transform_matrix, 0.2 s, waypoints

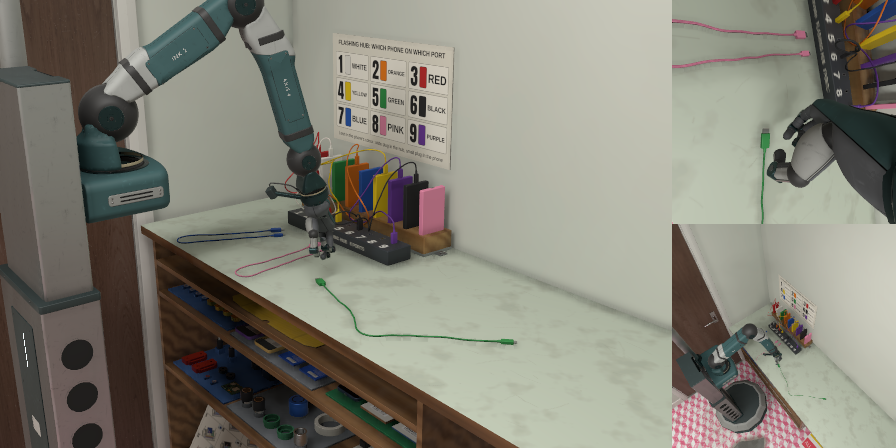R 469 -138 58, -27 -42 -87, 78 43 -45, 11, tips 18 29 106, 17 66 108, 6 44 74. Base. Camera -550 -1573 732, 56 76 -32, 80 -60 -1
matrix: -0.564 0.779 -0.273 0.469 0.800 0.432 -0.417 -0.138 -0.207 -0.454 -0.867 0.058; gripper: 0.011; thumb: 0.018 0.029 0.106; index: 0.017 0.066 0.108; middle: 0.006 0.044 0.074
base: 0.000 0.000 0.000

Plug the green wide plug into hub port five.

matrix: -0.686 0.676 -0.270 0.470 0.707 0.530 -0.468 -0.137 -0.173 -0.511 -0.842 0.058; thumb: 0.018 0.028 0.106; index: 0.017 0.065 0.108
